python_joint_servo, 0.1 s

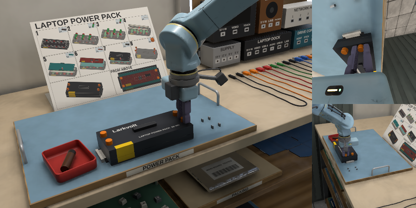R joints -13 17 18 112 -23 62 -72, 438 197 71, -1 0 -100, -100 2 1, 14. Torso joints 398. Base. Camera -128 553 416, 82 -40 -42, -47 -88 -6
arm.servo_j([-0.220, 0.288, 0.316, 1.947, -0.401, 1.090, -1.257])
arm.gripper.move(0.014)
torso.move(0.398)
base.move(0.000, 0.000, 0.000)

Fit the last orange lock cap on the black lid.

arm.servo_j([-0.219, 0.286, 0.317, 1.943, -0.401, 1.099, -1.262])
arm.gripper.move(0.000)
